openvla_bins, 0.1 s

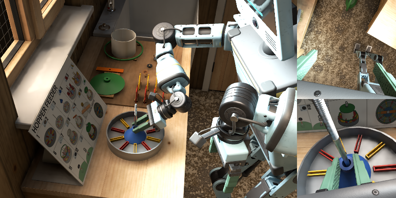R -50 112 1387, -83 48 28, -13 -66 74, 25. L 176 166 850, -4 74 67, -15 -67 73, 110. Base. Camera 1082, 4 -74 -67

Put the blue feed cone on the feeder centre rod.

128 127 128 128 128 128 104 128 128 128 128 128 128 255 128 128 128
